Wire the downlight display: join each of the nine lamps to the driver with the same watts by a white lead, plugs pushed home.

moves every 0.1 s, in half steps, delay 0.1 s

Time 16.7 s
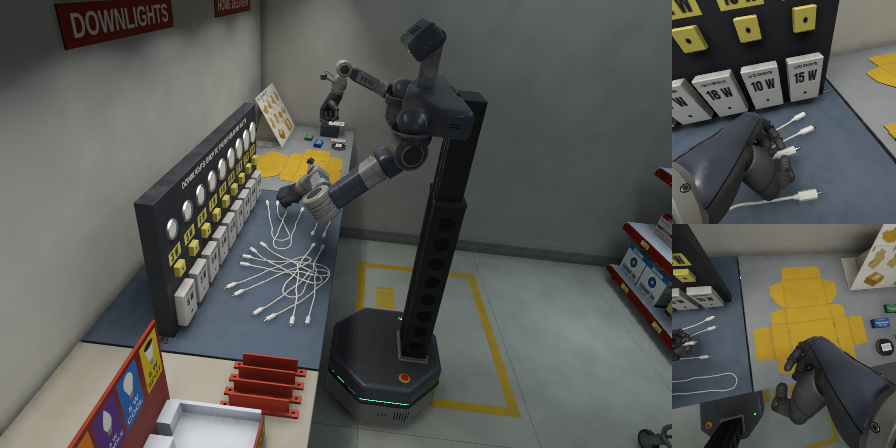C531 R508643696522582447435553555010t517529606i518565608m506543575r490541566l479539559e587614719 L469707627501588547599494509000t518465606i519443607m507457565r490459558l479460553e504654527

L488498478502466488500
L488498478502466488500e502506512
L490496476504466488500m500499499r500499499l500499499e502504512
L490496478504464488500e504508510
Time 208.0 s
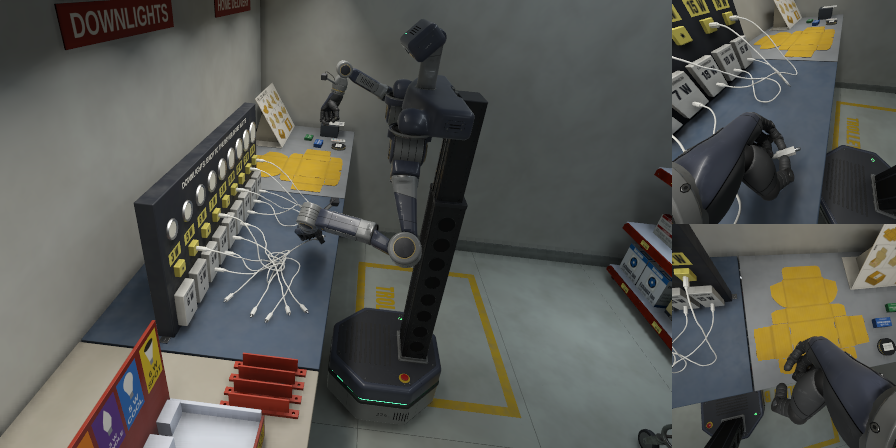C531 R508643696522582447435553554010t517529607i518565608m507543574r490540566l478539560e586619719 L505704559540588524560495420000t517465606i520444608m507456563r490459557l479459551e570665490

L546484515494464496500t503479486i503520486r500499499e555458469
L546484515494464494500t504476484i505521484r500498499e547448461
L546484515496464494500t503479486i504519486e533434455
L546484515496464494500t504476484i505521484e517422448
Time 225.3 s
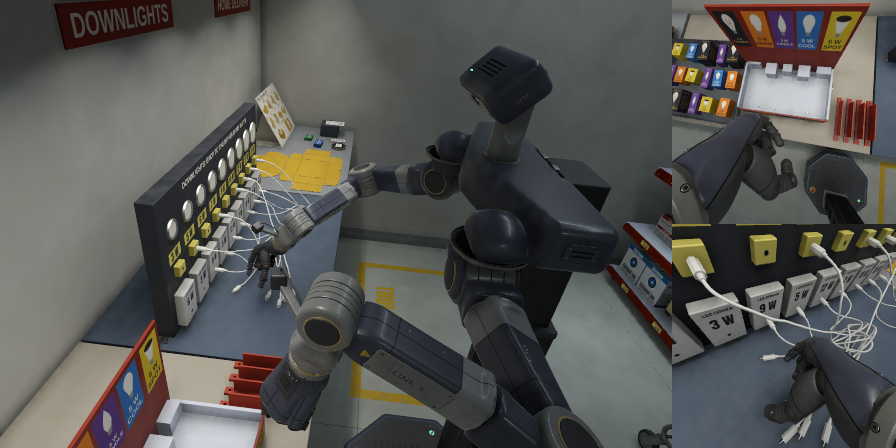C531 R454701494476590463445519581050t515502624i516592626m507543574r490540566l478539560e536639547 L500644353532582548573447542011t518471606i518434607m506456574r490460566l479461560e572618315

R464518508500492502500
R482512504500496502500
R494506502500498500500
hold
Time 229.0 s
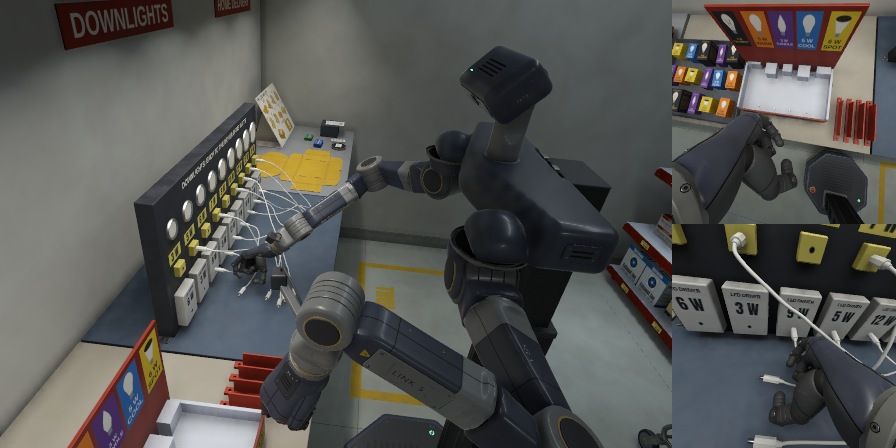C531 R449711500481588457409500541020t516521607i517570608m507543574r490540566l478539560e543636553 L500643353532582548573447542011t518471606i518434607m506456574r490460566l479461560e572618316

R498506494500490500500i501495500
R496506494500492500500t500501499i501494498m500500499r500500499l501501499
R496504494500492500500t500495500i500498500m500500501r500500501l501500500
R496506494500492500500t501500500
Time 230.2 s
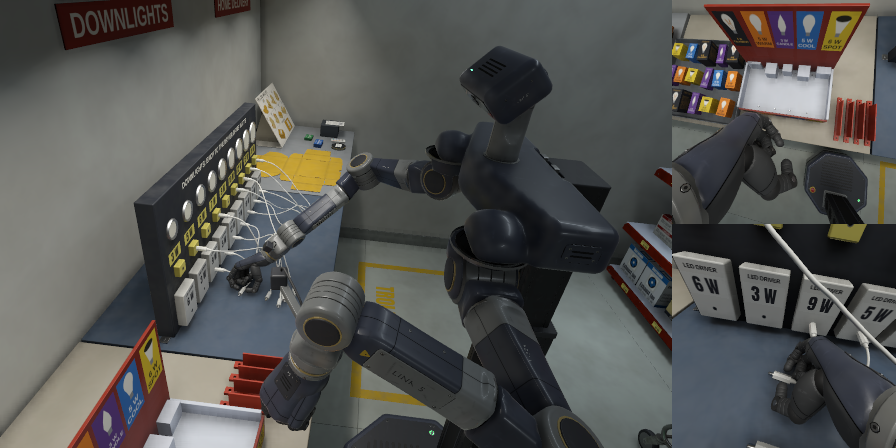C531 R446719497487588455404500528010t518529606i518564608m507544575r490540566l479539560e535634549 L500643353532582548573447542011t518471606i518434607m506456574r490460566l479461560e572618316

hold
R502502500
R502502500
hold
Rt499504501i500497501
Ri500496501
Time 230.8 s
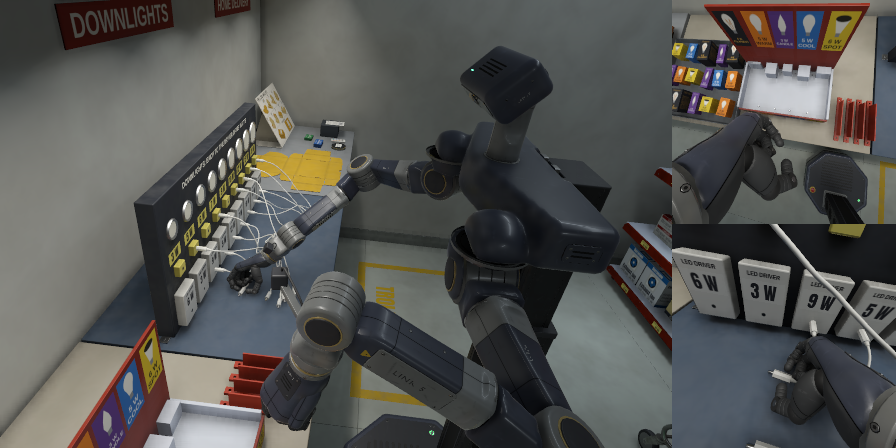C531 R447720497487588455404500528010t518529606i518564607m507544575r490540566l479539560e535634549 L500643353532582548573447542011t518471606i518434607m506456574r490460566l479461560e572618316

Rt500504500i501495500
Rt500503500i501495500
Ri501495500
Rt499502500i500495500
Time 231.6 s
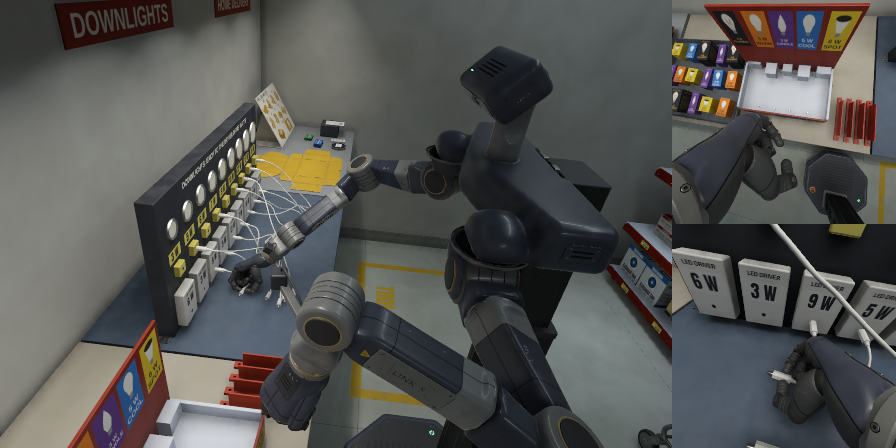C531 R447720497487588455404500528001t518535606i519556607m507544573r490540564l478539558e535634549 L500644353532582548573447542011t518471606i518434607m506456574r490460566l479461560e572618315

R502498502m500500497r500500497l501501497
R502486502t504526482m500500497r500500497
R504470500t504525483i505476482m500500497r500500497l500500498e496474508
R514452502t503521487i504479486m500500497r500500497l500500498e510468520
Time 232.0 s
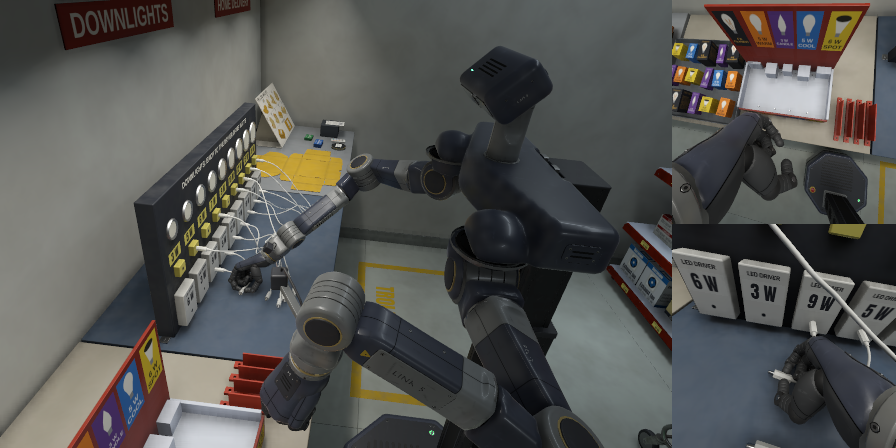C531 R446718497487588455404500528000t517536606i519557607m507544569r490540561l479540555e535632550 L500644353532582548573447542011t518471606i518434607m506456574r490460566l479461560e572618315

R530442504498504498500t503517490i504482489m500500497l500500498e526470530
R556450507498508496500t502513493i502486492m500500497r500501497l500501498e547486539
R580464509498510496500t502514492i503485491m500500497l500501498e567504543
R596476511498512496500t502517490i503483489m500500497l500501498e581516541
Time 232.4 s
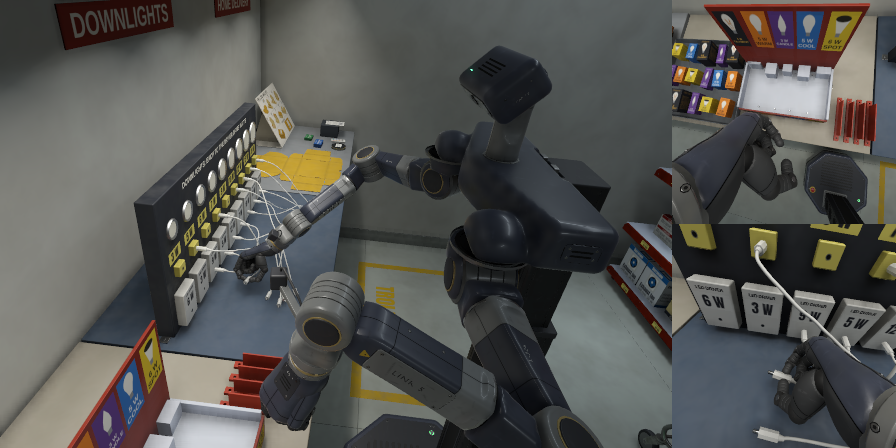C531 R455707498487588455405502532000t517535606i520556608m507544565r490540557l479541552e546630558 L500643353532582548573447542011t518471606i518434607m506456574r490460566l479461560e572618315

R600482513498516494500t503520487i503481486m500501498r499501499e584518533
R584484519496518492500t504523485i505479484r499502500
R562484525496520492500t504525483i505477482
R530480534496526490500t505527480i506475480r500502500
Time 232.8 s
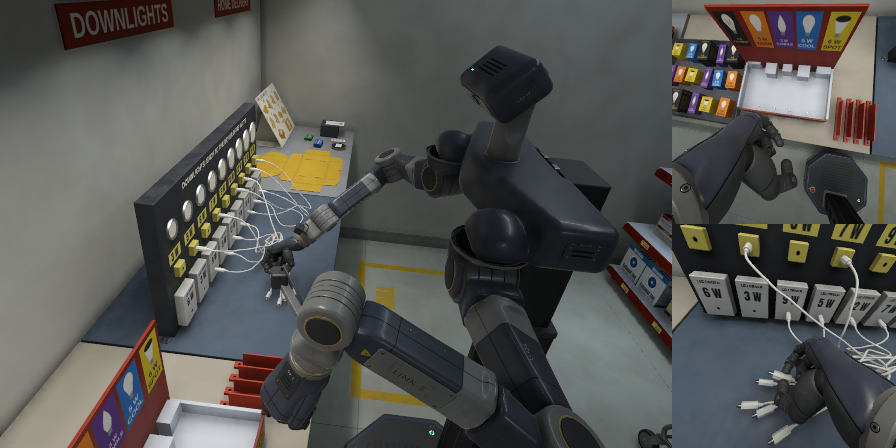C531 R474703502484588455410507544000t517535606i519556608m507545562r490542556l478542551e563633564 L500643353532582548573447542011t518471606i518434607m506456574r490460566l479461560e572618316

R501476542494530488500
R483474550492532488500t504525482i506476481r500501499e490472506
R473472552492534488500t503521486i505479485m500501499r500501498l500501499
R471470552490534488500t503517490i504482489m500501498
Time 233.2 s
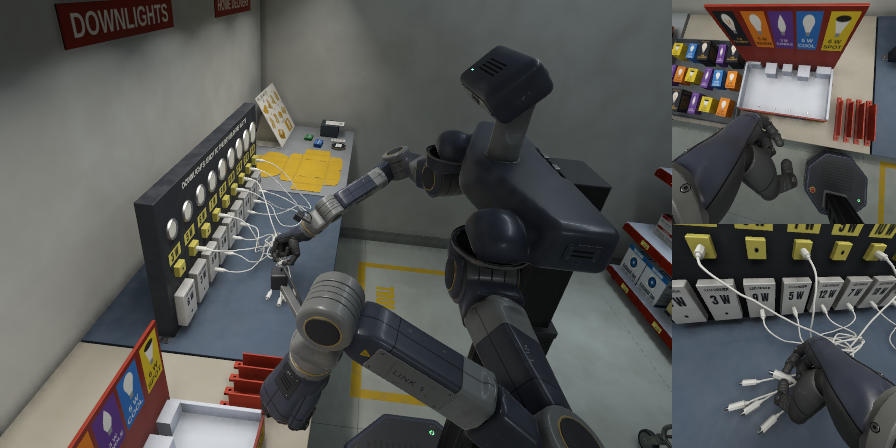C531 R473698511481587455424516563000t517536606i519556608m507545562r490543556l478542551e563628565 L500644353532582548573447542011t518471606i518434607m506456574r490460566l479461560e572618315

R471470552490534490500t502513493i503486492
R471470552490534492500m500499500e484480500
R471470552490534492500
R471470554488534492500
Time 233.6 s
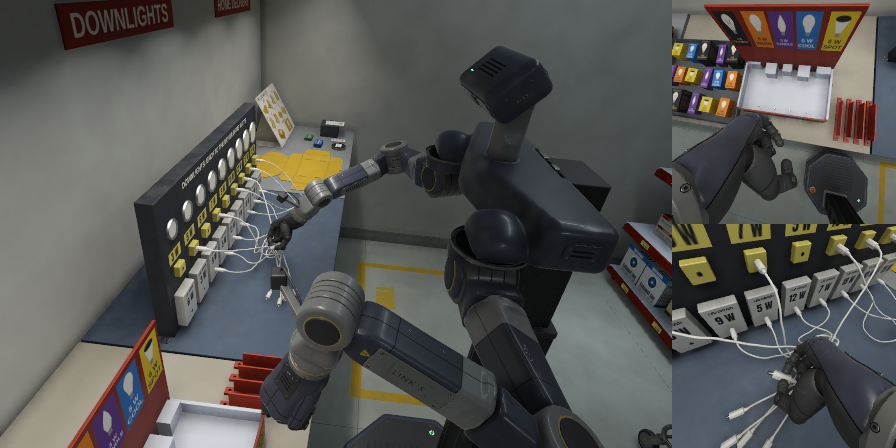C531 R466691522476585454444527578001t517535606i518556608m507545561r490544555l478542550e560624565 L500643353532582548573447542011t518471606i518434607m506456574r490460566l479461560e572618316

R471472552488534492500m500500501r500500501l500499501
R471470552488534494500
R471470552488534494500e482488496
R473472552488534496500e476484494
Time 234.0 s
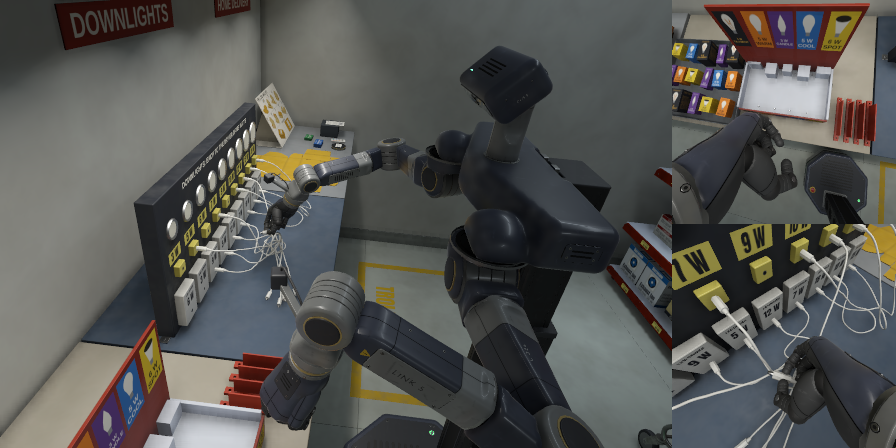C531 R459685534468582453467537587001t517535606i519556608m507545562r490544556l478542551e556622564 L500643353532582548573447542011t518471606i518434607m506456574r490460566l479461560e572618316

R471470552488534496500e478486494
R471470552486534498500e476492492
R471470550486534498500e478490492
R469474548488532500500
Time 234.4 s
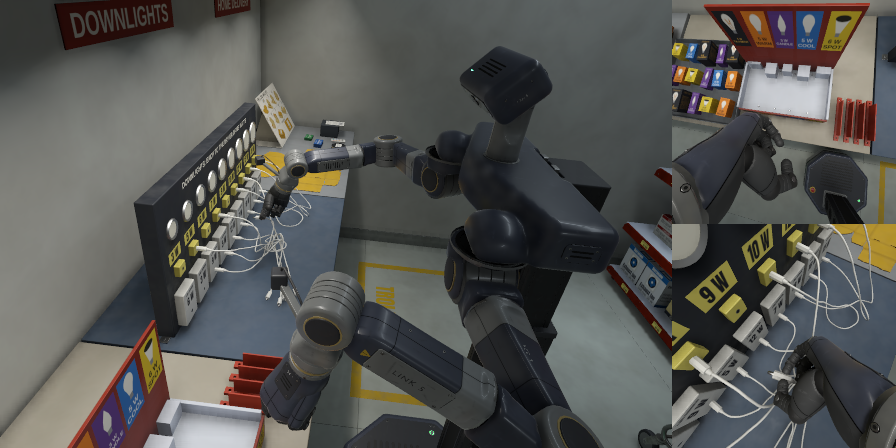C531 R452679545459579454491547588001t517535606i519556608m507545562r490544556l478542551e552620563 L500643353532582548573447542011t518471606i518434607m506456574r490460566l479461560e572618316

R463478542490526500500l501500500
R460486529494518500500t502516490i503484490
R458494519498512500500t502514492i503487492
R464500510
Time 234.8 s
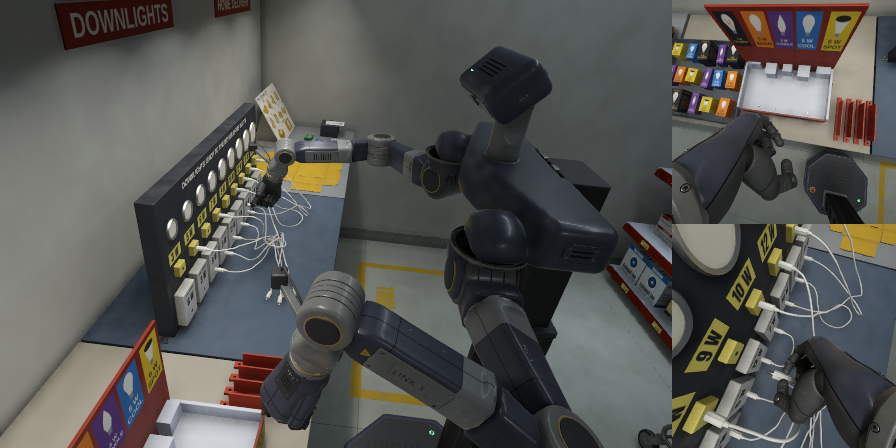C531 R443675553451576457507553585000t517535606i519556608m507545562r490544556l478542551e544619559 L500643353532582548573447542011t518471606i518434607m506456574r490460566l479461560e572618315

R476500504
R490500502
hold
hold
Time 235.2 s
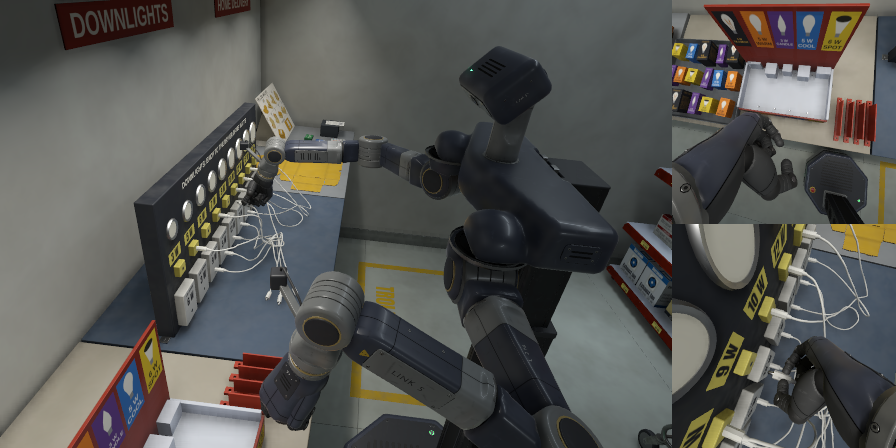C531 R438675554451576457508553585001t517535606i518556608m507545562r490544556l478542551e541619557 L500643353532582548573447542011t518471606i518434607m506456574r490460566l479461560e572618315

hold
hold
R490498502498498500500
R480498504
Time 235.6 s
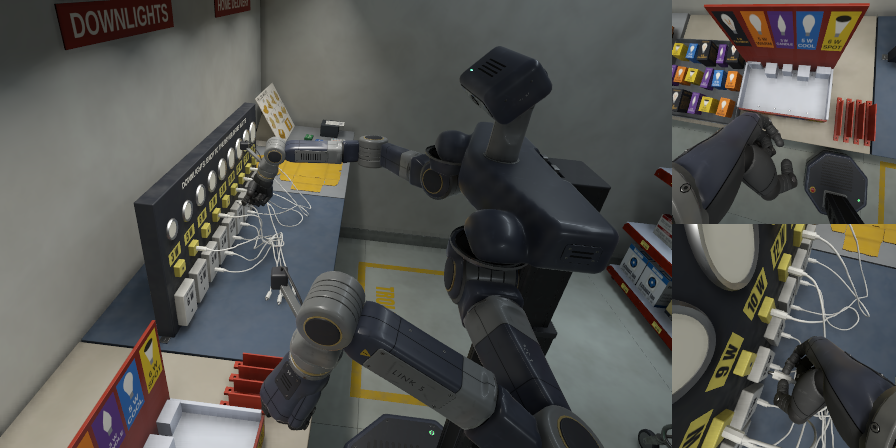C531 R438675554451576457507553584001t517535606i518556608m507545562r490544556l478542551e540620556 L500643353532582548573447542011t518471606i518434607m506456574r490460566l479461560e572618316

R476498504500498498500
R476498506
R482496504500498498500e474490480
R488498502
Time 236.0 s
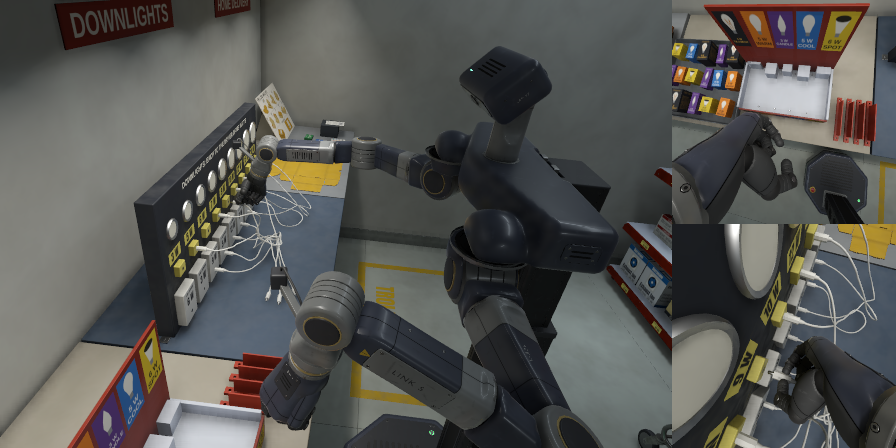C531 R432675555453576456507553584001t517535606i518556608m507545562r490544556l478542551e534619552 L500643353532582548573447542011t518471606i518434607m506456574r490460566l479461560e572618316

R494498502
R496498502
R498494500
R498492500
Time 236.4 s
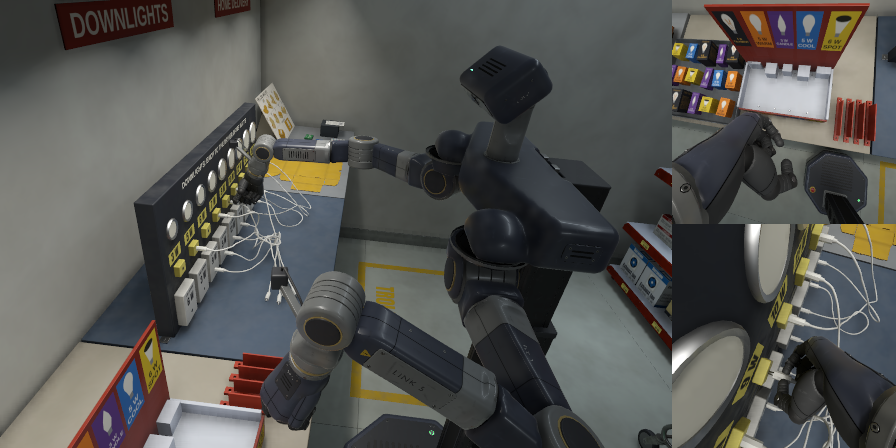C531 R431675555453576456507553584000t517535606i518556608m507545562r490544556l478542551e532618551 L500643353532582548573447542011t518471606i518434607m506456574r490460566l479461560e572618316

R498492500t502516491i504484490
R496494500t502519488i504482487
R496496498t503521486i505479485
R496498496t504523484i506477482
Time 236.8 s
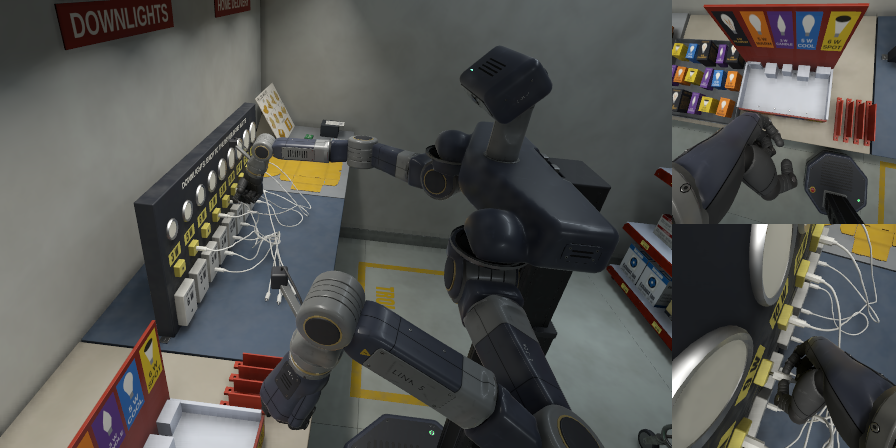C531 R431674555453576456507553584000t517535606i518556608m507545562r490544556l478542551e532618550 L500643353532582548573447542011t518471606i518434607m506456574r490460566l479461560e572618316

R496500496t504526482i506475480
R496498498t505527481i507474479
R494496498
R492494498
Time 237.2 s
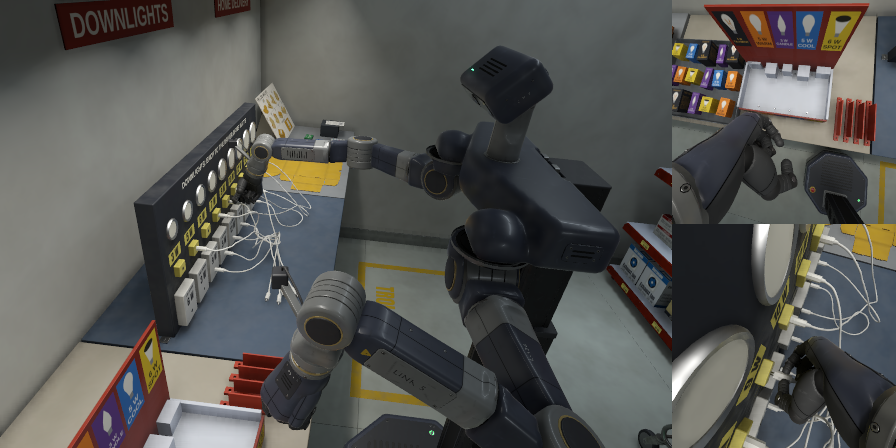C531 R430675555453576456507553584000t516536606i518557608m507545562r490544556l478542551e531618550 L500643353532582548573447542011t518471606i518434607m506456574r490460566l479461560e572618316

R490494496
R488492494
R484492490
R480494488
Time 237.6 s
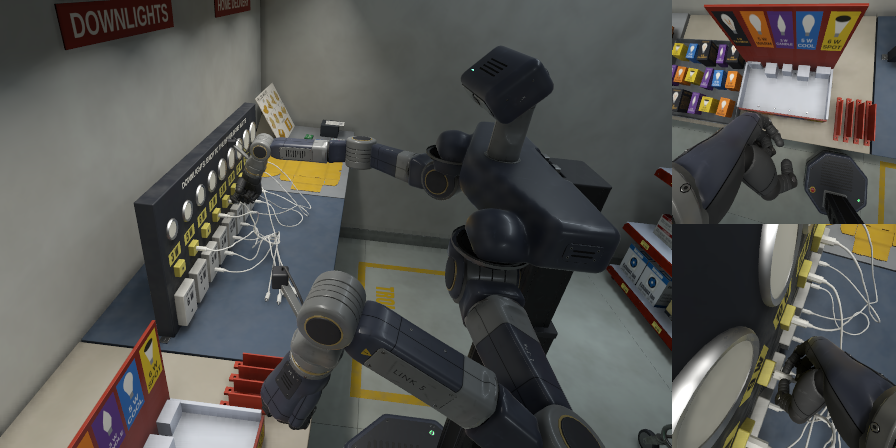C531 R429674555453577456508553584000t516537606i518557609m507545562r490544556l478542551e529618548 L500643353532582548573447542011t518471606i518434607m506456574r490460566l479461560e572618316

R480492488
R478492490
R480490490
R482490488
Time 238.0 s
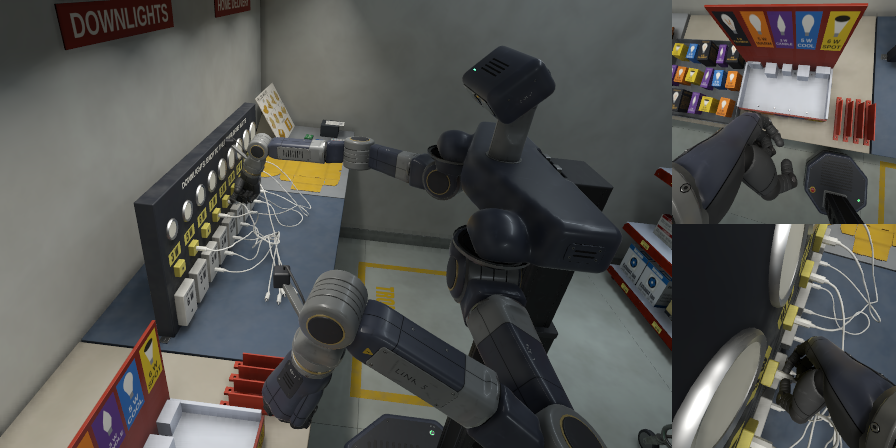C531 R428674555453577456509553584000t515538605i518558609m507545562r490544556l478542551e528618546 L500643353532582548574447542011t518471606i518434607m506456574r490460566l479461560e571618316

R486492490
R490492490
hold
hold
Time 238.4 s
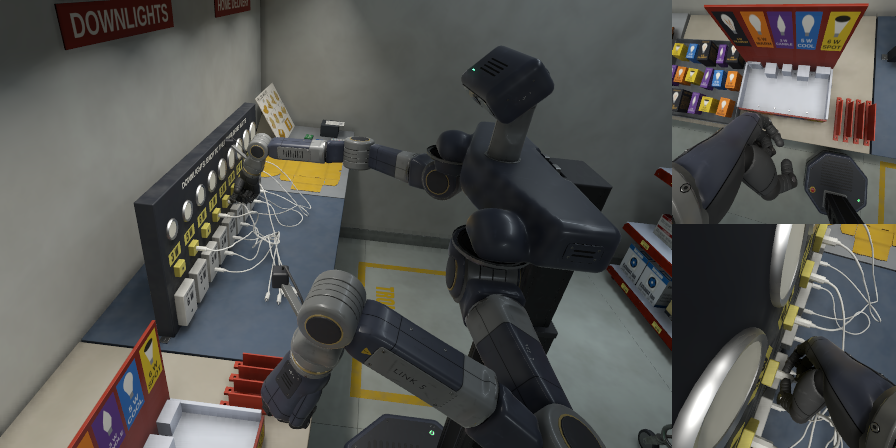C531 R428674555453577456509553584000t514538605i518558609m507545562r490544556l478542551e528618547 L500643353532582548573447542011t518471606i518434607m506456574r490460566l479461560e572618316

R488492490
hold
R490494490t505519487i505478484
R494496494t502507496i502491496
R498498498t500499500i500501500
R500498498t500498500i500502500
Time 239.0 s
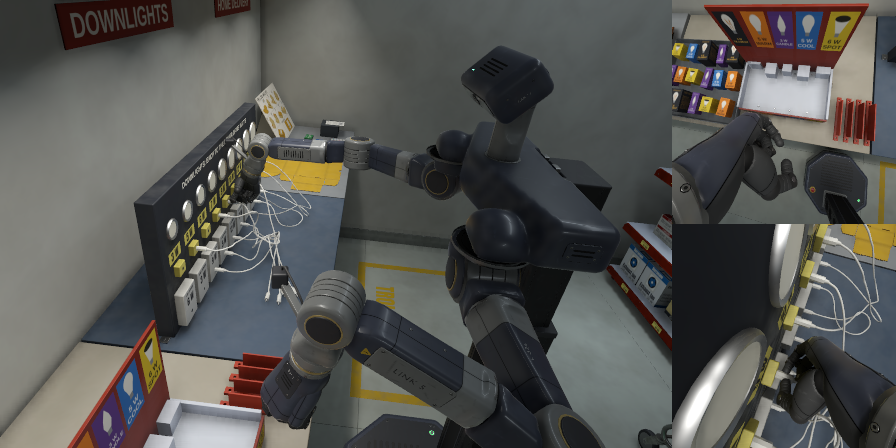C531 R428674555453576456508553584000t514537605i518559609m507545562r490544556l478542551e529618548 L500643353532582548573447542011t518471606i518434607m506456574r490460566l479461560e572618315

Rt500497500i499503500
Rt500496500i499503499
R504496498t501493501i499505499m500499505r500498503l500499504
R510488500t502495501m500498507r500496504l500499503
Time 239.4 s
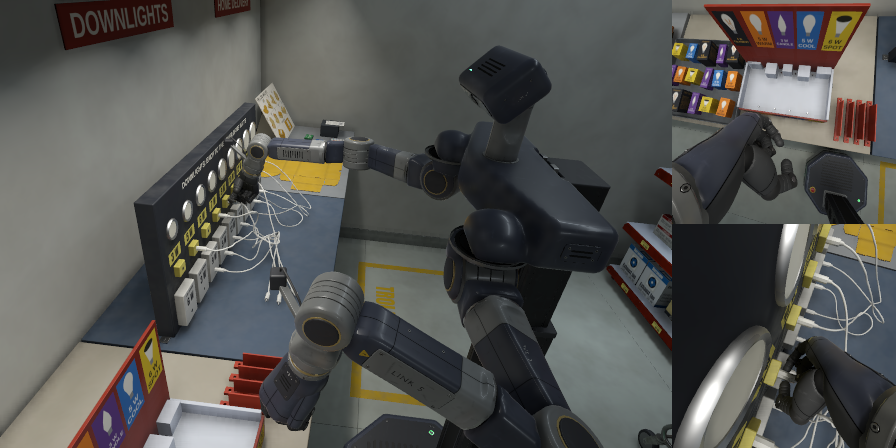C531 R427674554453576456507553584008t514532606i517564608m507545563r490543557l478541551e529618548 L500644353532582548573447542011t518471606i518434607m506456574r490460566l479461560e572618315

R518482504i500502499m500498508r500499504l501498505
R540476511500502498500t502499500m500500506r500499503l500500503
R564476515i500499500m500501505l500500503e553486547
R578484507502494498500t501500500r500500502l500500503e565488551
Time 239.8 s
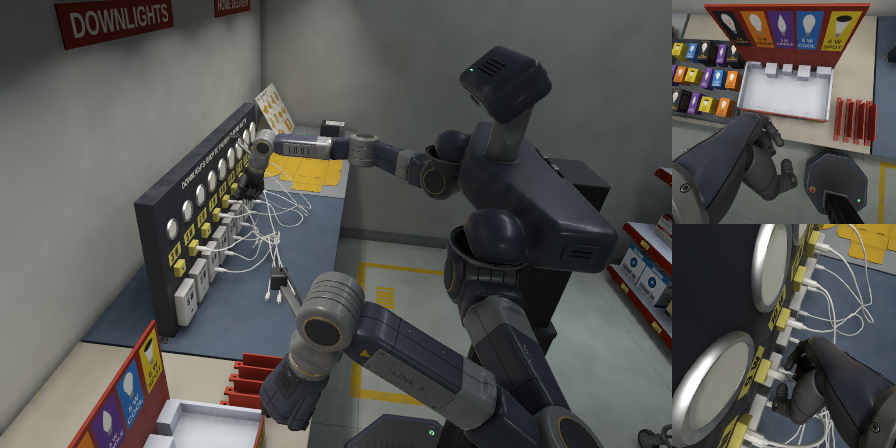C531 R435670556453577457508553585011t517529606i517566608m507543572r490541561l478540556e537616555 L500644353532582548573447542011t518471606i518434607m506456574r490460566l479461560e572618315

R584494491502486498500r500500502l500500502e571498547
R582506473506476496500r500500502e570500539
R577516461508468496500r500500502l501500501
R573520453510464496500r500500502
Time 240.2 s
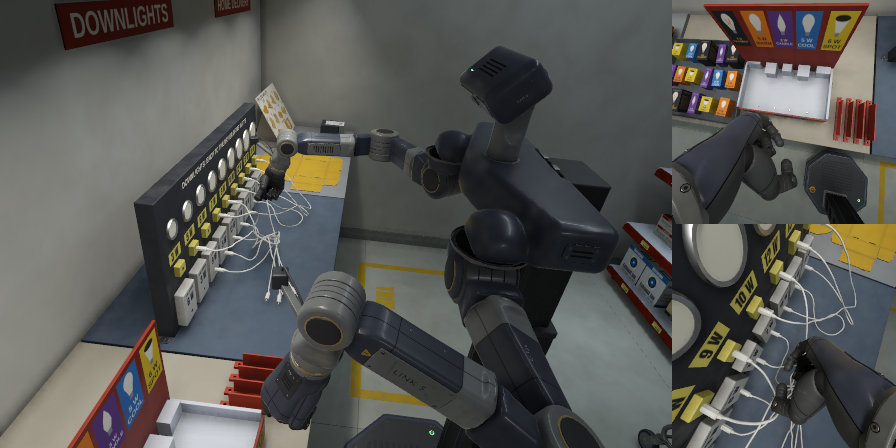C531 R453671551462580453495549587011t517529606i517565608m507544574r490541564l478540558e552616564 L500643353532582548573447542011t518471606i518434607m506456574r490460566l479461560e572618315

R571524453510464496500r500500502
R571524453510464496500l500499501e546506515
R567524453512464498500e542498513
R555524453512464500500
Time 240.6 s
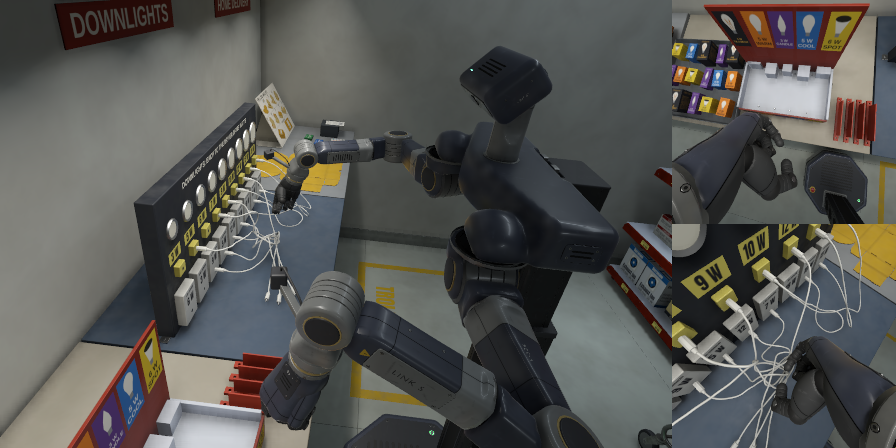C531 R468676541476585452473541587010t517529606i517565608m507544574r490541566l478539560e563617567 L500643353532582548573447542011t518471606i518434607m506456574r490460566l479461560e572618316

R541524455510464500500
R523522456510464500500
R507522458512464500500
R501524458512464500500e476500494
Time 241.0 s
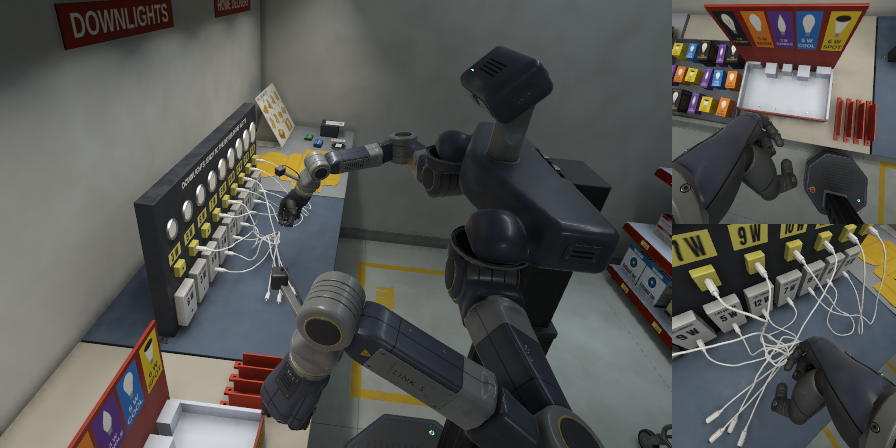C531 R474682531489589455450534579010t517529606i517565608m507544574r490541566l478539560e564619567 L500643353532582548573447542011t518471606i518434607m506456574r490460566l479461560e572618315

R499524460512464502500e478502494
R499522458512464504500e480506494
R499522458510466504500e480506494
R499524458510466506500e482508494
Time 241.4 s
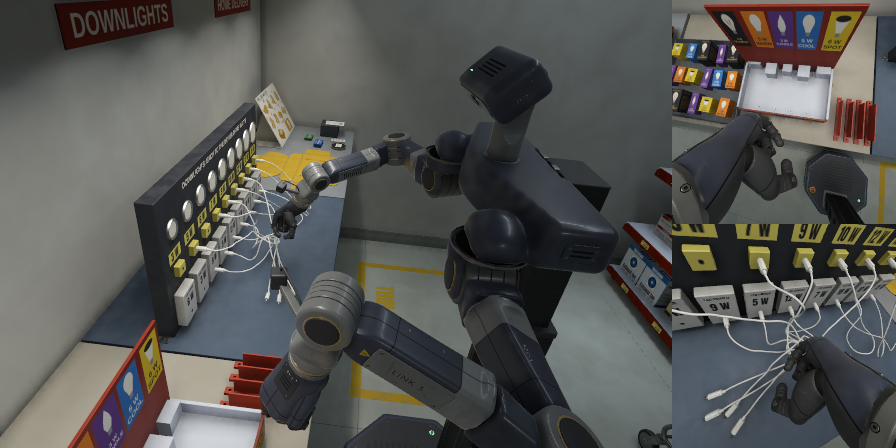C531 R474687522499592461429526566010t517529606i517565608m507544574r490541566l478539560e560619566 L500643353532582548573447542011t518471606i518434607m506456574r490460566l479461560e572618315

R497524460510466506500e480510492
R497524460510464506500e480510492
R499522458510466508500e478510490
R499522458510466508500e482510492
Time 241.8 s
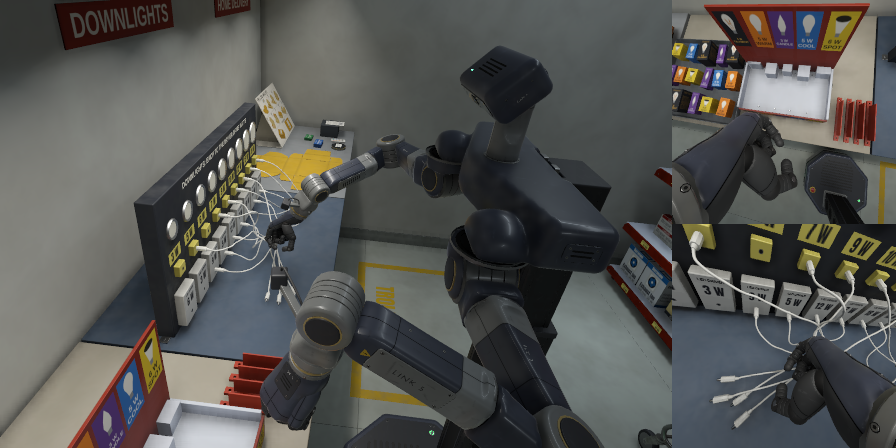C531 R473693514503595469413518546010t517529606i517565608m507544574r490541566l478539560e556621564 L500644353532582548573447542011t518471606i518434607m506456574r490460566l479461560e572618316

R499522458508466508500e480512490
R499524460508466508500e480510490
R501524460508466510500e482512490
R505524458506466510500e486512492
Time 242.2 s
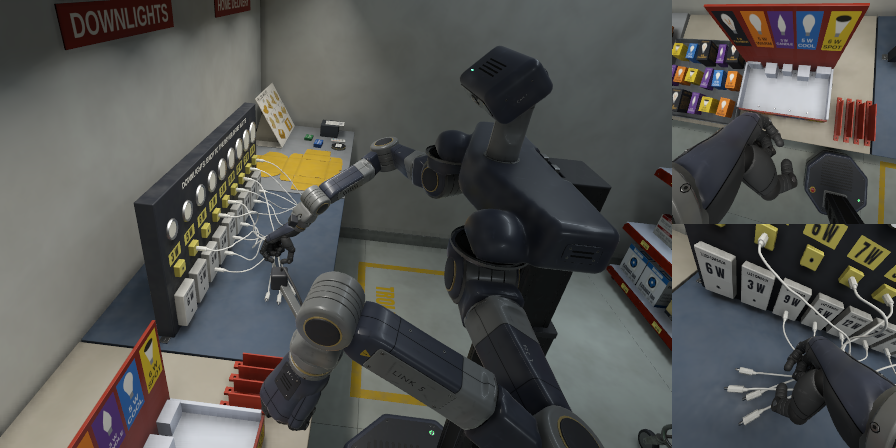C531 R472698505504597476403510523010t517529606i517565608m507544574r490541566l478539560e552624562 L500643353532582548573447542011t518471606i518434607m506456574r490460566l479461560e572618316

R509524458506466510500e488514492
R513522460506468510500e492512494
R516520464504472510500e496514494
R514516474502480508500e498512496
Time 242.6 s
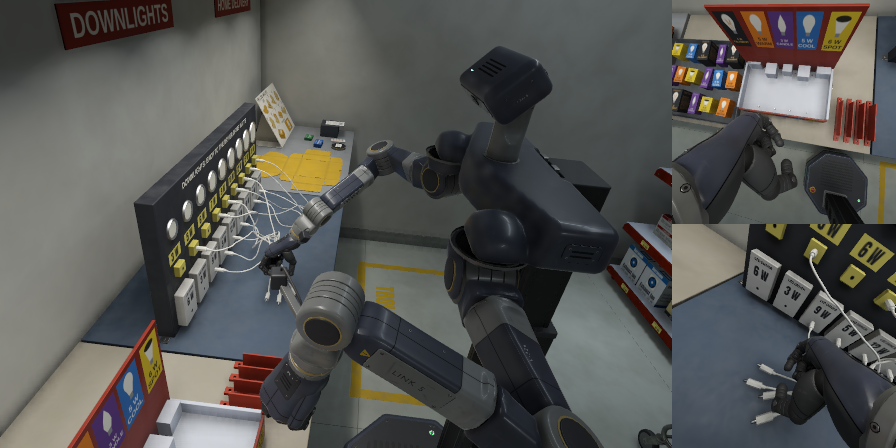C531 R474703496502598481400502499010t517529606i517565608m507544574r490541566l478539560e550626561 L500643353532582548573447542011t518471606i518434607m506456574r490460566l479461560e572618316

R510510484502488506500
R506504492500494502500
hold
R502500502500500500500
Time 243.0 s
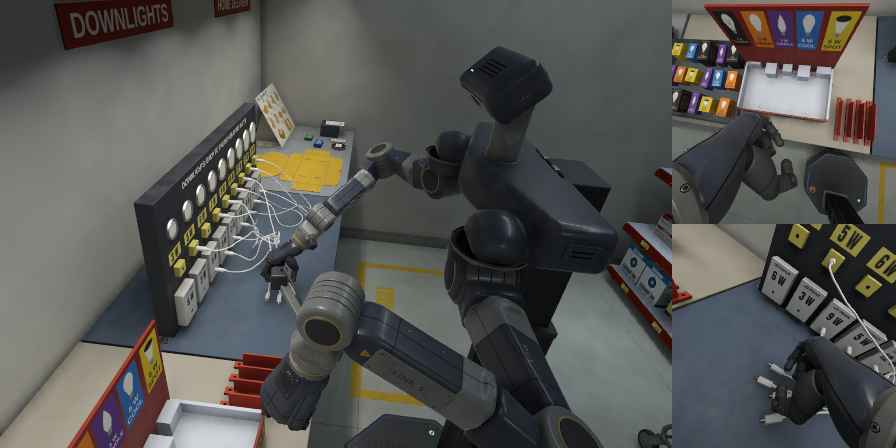C531 R475705494501598482400500493010t517529606i517565608m507544574r490541566l478539560e550627561 L500643353532582548573447542011t518471606i518434607m506456574r490460566l479461560e572618315

hold
R502498500
R502500498
R502516490498506500500
R504532484494510500500
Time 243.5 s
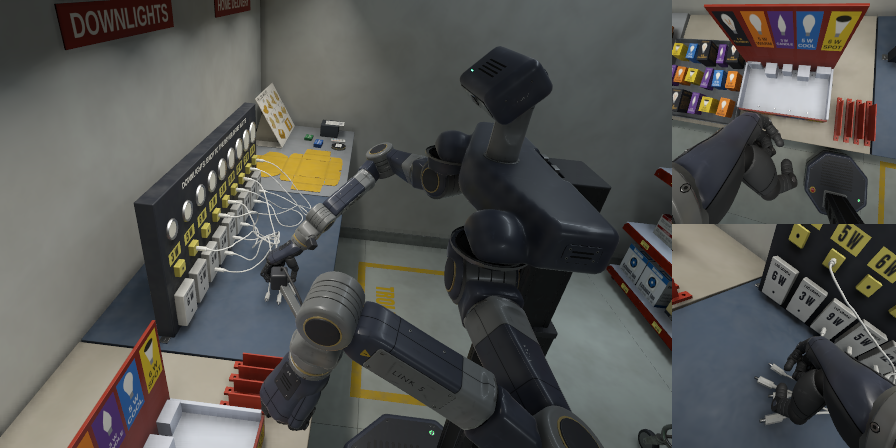C531 R475706493501598482400500495010t517529606i517565608m507544574r490541566l478539560e550630560 L500643353532582548573447542011t518471606i518434607m506456574r490460566l479461560e572618315

R506538488
R506536498
R506532500500502500500
R506528500
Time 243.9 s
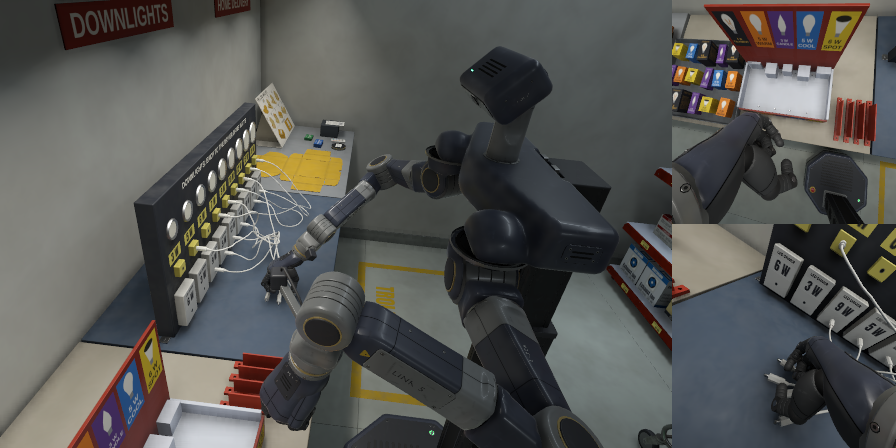C531 R476714491501598480400500498010t517529606i517565608m507544574r490541566l478539560e552638558 L500643353532582548573447542011t518471606i518434607m506456574r490460566l479461560e572618315

R508520500
R506514500
R504510502
R504506502
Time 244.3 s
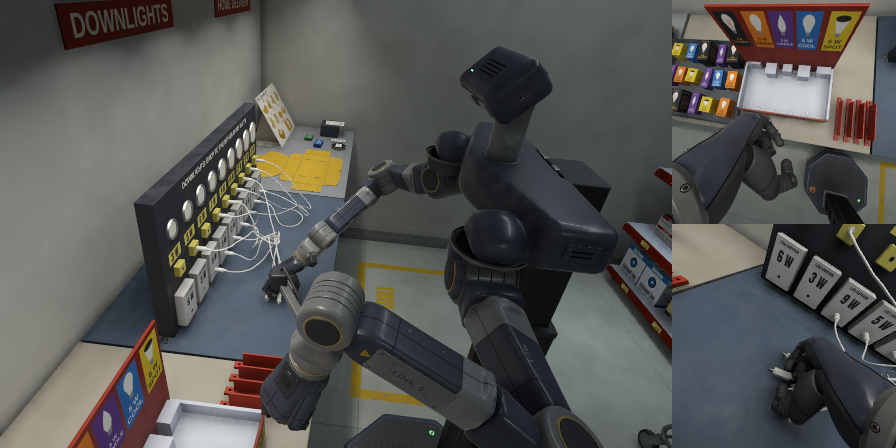C531 R477718491500598480400500498010t517529606i517565608m507544574r490541566l478539560e553641557 L500643353532582548573447542011t518471606i518434607m506456574r490460566l479461560e572618315

R502504502
hold
hold
hold
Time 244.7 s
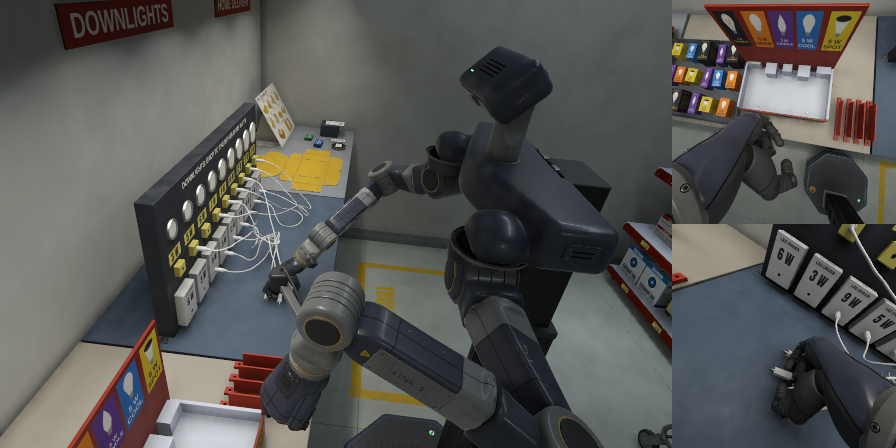C531 R477719491500598480400500499010t517529606i517565608m507544574r490541566l478539560e554642557 L500643353532582548573447542011t518471606i518434607m506456574r490460566l479461560e572618315

hold
Rt500504500i500496500
Rt500505500i501495500
Ri501495500
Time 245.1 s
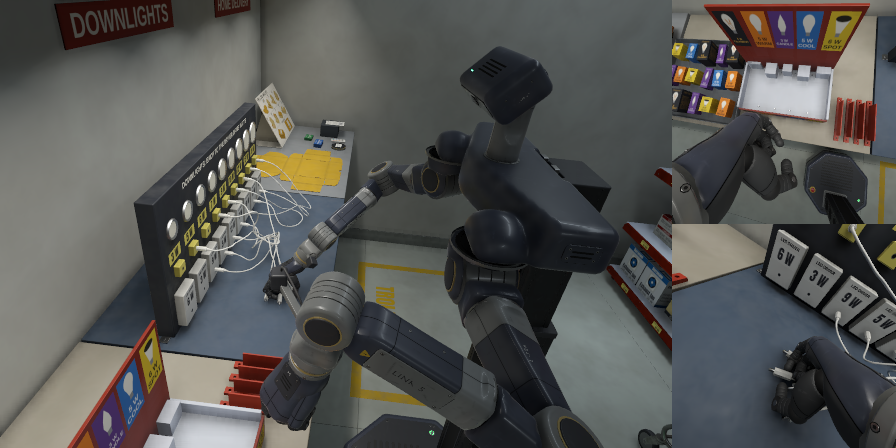C531 R477719491500598480400500499006t517532606i518562608m507544574r490541566l478539560e554642557 L500643353532582548573447542011t518471606i518434607m506456574r490460566l479461560e572618315

Ri501495500
Rt500501500i500495500
Rt500498500i500499499
Rt501508495i502491494m500500499r500500499l501500498
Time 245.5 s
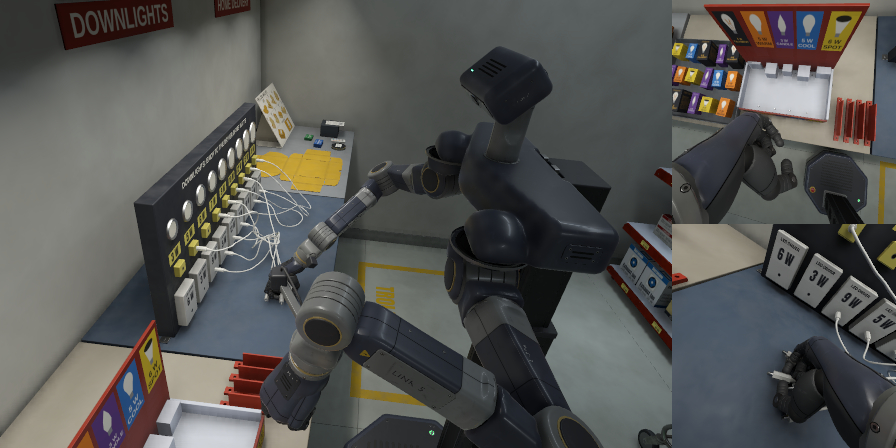C531 R477719491500598480400500499003t517533607i518558608m507544574r490541566l478539560e554642557 L500643353532582548573447542011t518471606i518434607m506456574r490460566l479461560e572618315

Rt502519489i504482487m500500497r500500497l501500497
R502496500t504527482i506476481
R502484500i505477483m500500497r500500497l501500497e494486504
R502470502i505477483m500500497r500500497e494476508
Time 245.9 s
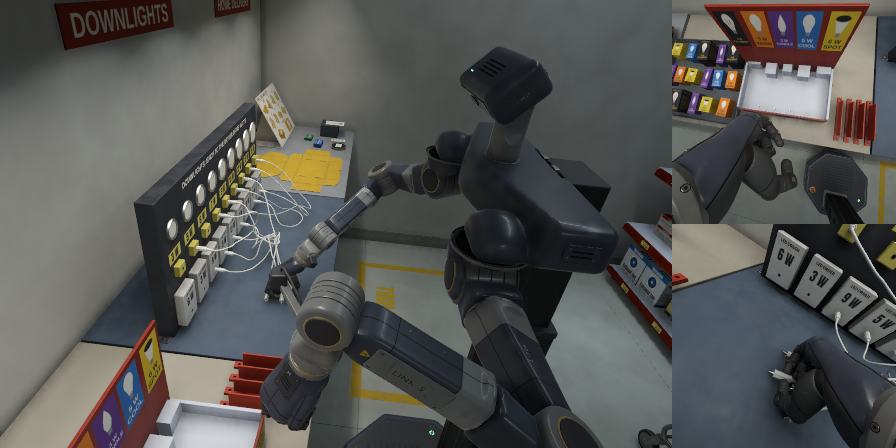C531 R477717491500598480400500499000t517535605i519556607m507544571r490540563l479539557e553640557 L500643353532582548573447542011t518471606i518434607m506456574r490460566l479461560e572618315

R500458500500504500500m500500497l501500498e494476508
R494452498498512500500i506476482m500500497r500500497l500500498e492482504
R486462498496520498500m500500497l500500498e490500496
R482476498494528496500e490518486
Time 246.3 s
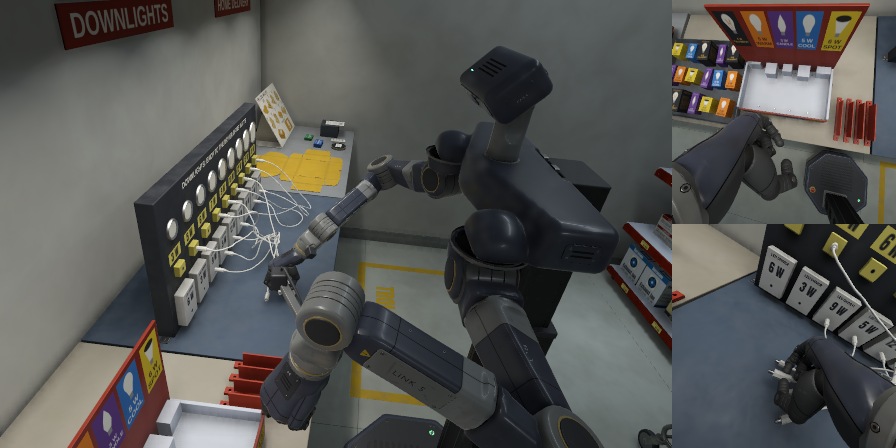C531 R475708491499598478400501507000t518536606i519557607m507544567r491540559l479539554e552637558 L500644353532582548573447542011t518471606i518434607m506456574r490460566l479461560e572618315

R478490496494534496500i506476481m500500497r499501498l500501498e486530480
R476498496494536498500e482534474
R476500494494536498500e482532474
R476498496494536498500m500501498r500501499l500501499
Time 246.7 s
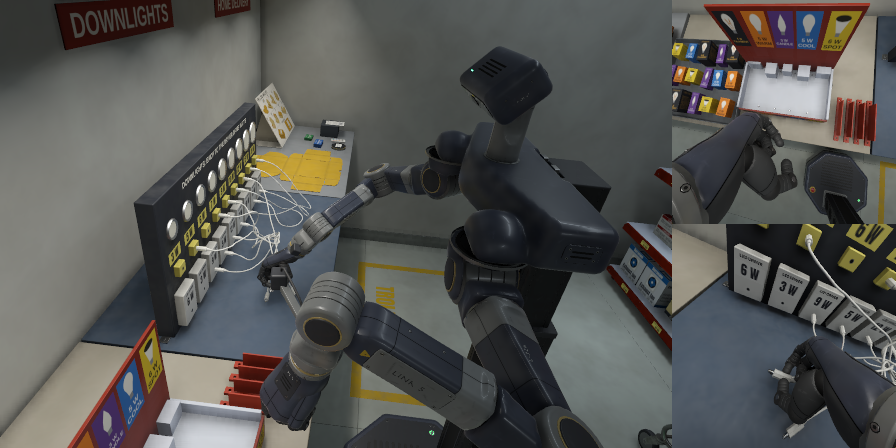C531 R470707490496596474406504533000t518536606i519557607m507544564r490541557l479540552e549644553 L500643353532582548573447542011t518471606i518434607m506456574r490460566l479461560e572618315

R476500496494536498500
R476500496492536500500
R476500494492538500500r500501499l500501499
R476500494492538500500e472516468
